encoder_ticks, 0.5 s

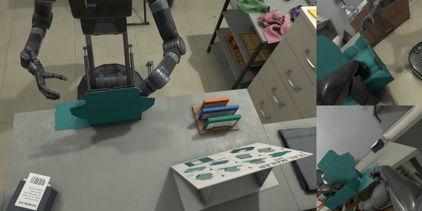R joints -22 18 17 118 96 -41 11, 374 -220 844, 33 93 -15, 94 -34 1, 75, tips 15 2 124, 21 92 126, 4 92 125, -13 93 122, -27 91 109. L joints 44 22 -31 88 68 -90 -52, 488 99 817, 3 0 -100, -3 100 0, 72, tips 15 -3 124, 21 -91 125, 4 -89 125, -13 -91 122, -27 -92 108. Torso joints 256. Base. Camera 1074 31 1800, -49 16 -86, 16 98 9
1800,2248,2243,3387,3142,1580,2172,75,15,2,124,21,92,126,4,92,125,-13,93,122,-27,91,109,2554,2294,1698,3047,2824,1024,1451,72,15,-3,124,21,-91,125,4,-89,125,-13,-91,122,-27,-92,108,256,0,0,2048

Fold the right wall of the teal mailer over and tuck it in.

1870,2205,2228,3210,3217,1535,2008,76,15,2,125,21,92,126,4,93,125,-13,93,122,-28,94,107,2554,2290,1683,3036,2807,1023,1451,78,15,-3,124,22,-90,126,2,-101,126,-13,-91,122,-28,-93,108,255,0,0,2048
